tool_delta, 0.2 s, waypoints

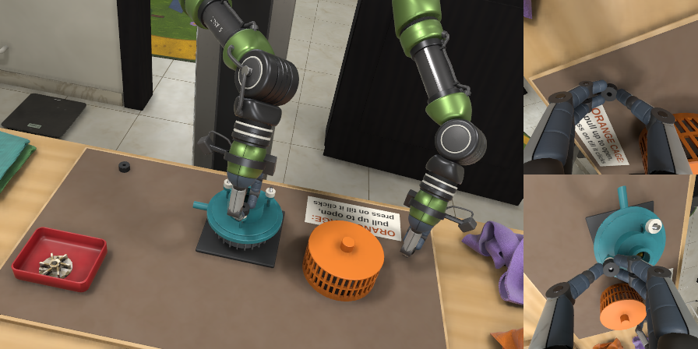R 40 611 621, 3 99 10, 29 -10 95, 14, tips 0 -17 145, 12 13 146, -12 14 146. L 381 711 650, 6 100 8, -55 10 -83, 12, tips 0 15 144, 12 -14 146, -12 -15 146. Base. Camera 740, 8 65 75, 99 -12 0

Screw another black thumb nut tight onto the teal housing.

R500500500500494555486t500513495i500493497m500493497 L499499502501500500488t500493497i500505498m500506498 B500500500
